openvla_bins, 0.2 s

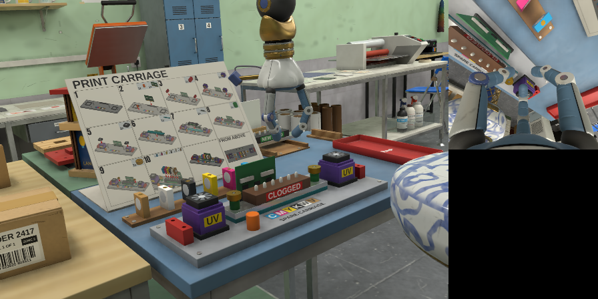R 121 -38 893, 9 96 27, 61 -27 75, 33, tips 0 -25 146, 21 12 147, -21 12 146. Base. Camera 304, -8 -97 -24

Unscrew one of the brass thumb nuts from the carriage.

137 129 121 134 200 147 59 128 128 128 128 128 128 128 128 128 128 128 128
